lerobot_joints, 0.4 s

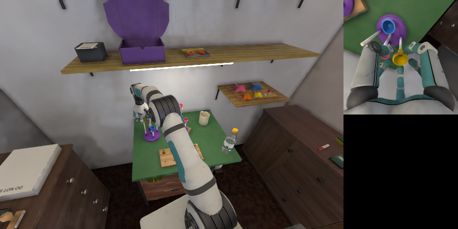R joints -4 51 60 0 69 -50, 753 52 1009, 0 0 -100, 59 81 0, 43, tips 0 -31 146, 27 -10 145, 17 23 145, -18 24 146, -29 -10 146. Torso joints 714. Base. Camera 21 152 1669, 69 -31 -66, -42 -91 0
{"j1.pos": -4.3, "j2.pos": 51.2, "j3.pos": 59.9, "j4.pos": -0.1, "j5.pos": 68.6, "j6.pos": -49.8, "grip.pos": 27, "thumb_x.pos": 0.0, "thumb_y.pos": -30.8, "thumb_z.pos": 145.9, "index_x.pos": 27.1, "index_y.pos": -9.7, "index_z.pos": 145.5, "middle_x.pos": 16.6, "middle_y.pos": 23.1, "middle_z.pos": 145.5, "ring_x.pos": -18.2, "ring_y.pos": 23.8, "ring_z.pos": 145.8, "little_x.pos": -28.6, "little_y.pos": -9.7, "little_z.pos": 146.0, "t1.pos": 714.2, "forward.pos": 0.0, "left.pos": 0.0, "turn_left.pos": 0.0}

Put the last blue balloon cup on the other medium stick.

{"j1.pos": -4.3, "j2.pos": 50.6, "j3.pos": 59.6, "j4.pos": -0.1, "j5.pos": 69.5, "j6.pos": -49.7, "grip.pos": 30, "thumb_x.pos": 0.0, "thumb_y.pos": -32.1, "thumb_z.pos": 146.9, "index_x.pos": 30.3, "index_y.pos": -9.9, "index_z.pos": 146.0, "middle_x.pos": 18.3, "middle_y.pos": 25.1, "middle_z.pos": 146.0, "ring_x.pos": -18.5, "ring_y.pos": 26.0, "ring_z.pos": 146.8, "little_x.pos": -30.4, "little_y.pos": -9.9, "little_z.pos": 147.0, "t1.pos": 714.3, "forward.pos": 0.0, "left.pos": 0.0, "turn_left.pos": 0.0}
